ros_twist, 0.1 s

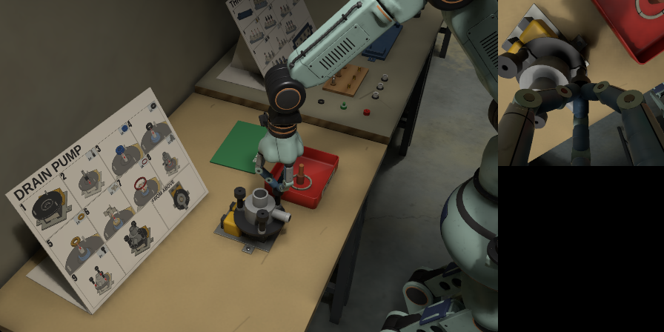R 383 289 128, 1 0 -100, -89 -45 0, 1, tips 0 -9 145, 7 4 144, -7 4 144. Base. Camera -73 1094 976, 42 -63 -65, -83 -56 1

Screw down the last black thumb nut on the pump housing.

twist: {linear: {x: -0.002, y: -0.002, z: -0.020}, angular: {x: -0.02, y: 0.03, z: -1.70}}
gripper: {position: 0.007}
thumb: {thumb_x: 0.000, thumb_y: 0.000, thumb_z: 0.000}
index: {index_x: 0.000, index_y: 0.000, index_z: 0.000}
middle: {middle_x: 0.000, middle_y: 0.000, middle_z: 0.000}
cmd_vel: {linear: {x: 0.000, y: 0.000}, angular: {z: 0.00}}
